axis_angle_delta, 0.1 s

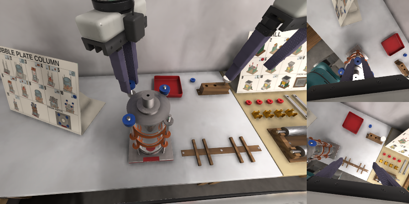R 403 -279 318, 13 4 -99, 26 -96 0, 120. L 397 39 293, 0 0 -100, 86 -50 0, 27. Base. Head -4 51. Camera 146 -5 522, 63 -4 -78, -7 -100 0

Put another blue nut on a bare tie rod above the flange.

right position: 0.0 0.0 0.0
left position: 0.0 0.0 -1.1; gripper: 1.5
base: 0.0 0.0 0.0
